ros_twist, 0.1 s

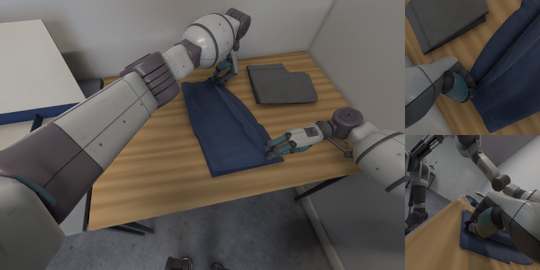R 512 -189 41, -23 57 -79, -28 74 62, 0, tips 21 54 150, 29 71 154, 6 69 153. L 861 73 43, -25 66 -71, -27 66 70, 0, tips 18 -55 151, 29 -69 155, 6 -69 155. Base. Head 10 58. Camera 184 12 646, 52 9 -85, 17 -98 0

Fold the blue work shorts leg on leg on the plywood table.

right_twist: {linear: {x: 0.010, y: -0.016, z: -0.022}, angular: {x: 0.00, y: 0.00, z: 0.00}}
right_gripper: {position: 0.000}
right_thumb: {thumb_x: 0.000, thumb_y: 0.000, thumb_z: 0.000}
right_index: {index_x: 0.000, index_y: 0.000, index_z: 0.000}
right_middle: {middle_x: 0.000, middle_y: 0.000, middle_z: 0.000}
left_twist: {linear: {x: 0.009, y: -0.010, z: -0.005}, angular: {x: 0.00, y: 0.00, z: 0.00}}
left_gripper: {position: 0.000}
left_thumb: {thumb_x: 0.000, thumb_y: 0.000, thumb_z: 0.000}
left_index: {index_x: 0.000, index_y: 0.000, index_z: 0.000}
left_middle: {middle_x: 0.000, middle_y: 0.000, middle_z: 0.000}
cmd_vel: {linear: {x: 0.000, y: 0.000}, angular: {z: 0.00}}
head: {pan: 0.00, tilt: 0.00}
